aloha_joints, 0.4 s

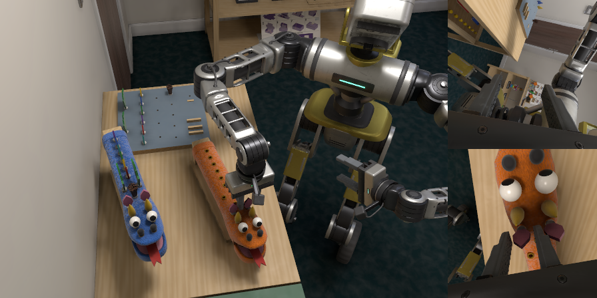R joints 97 28 -88 78 -85 96 2, 517 -134 168, 0 0 -100, 76 -65 0, 31. L joints 67 53 -70 109 146 -68 13, 329 57 202, -44 -84 -31, -15 -27 95, 56. Torso joints 359. Base. Camera 1109 84 1107, -59 -28 -76, -44 90 1
[1.178, 0.928, -1.230, 1.899, 2.550, -1.187, 0.230, 0.51, 1.692, 0.484, -1.544, 1.367, -1.484, 1.675, 0.027, 0.29, 0.359, 0.000, 0.000, 0.000]

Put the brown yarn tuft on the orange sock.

[1.178, 0.927, -1.230, 1.900, 2.550, -1.186, 0.232, 0.51, 1.800, 0.524, -1.486, 1.381, -1.411, 1.801, 0.031, 0.29, 0.358, 0.000, 0.000, 0.000]
